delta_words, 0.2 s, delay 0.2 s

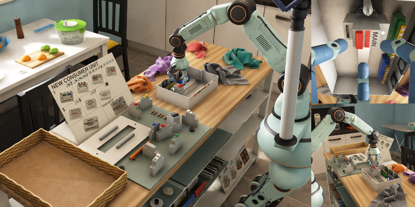R 131 956 1714, 9 99 10, -42 -6 91, 45, tips 0 -34 146, 29 20 146, -19 11 143. Base. Camera 1074, 0 54 84, 100 0 0

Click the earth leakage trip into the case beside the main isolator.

R left 12 up 35 near 88 tipnear 2 ccw 30 tipright 10 open 14t500496501i503499500m487507503 B500500500
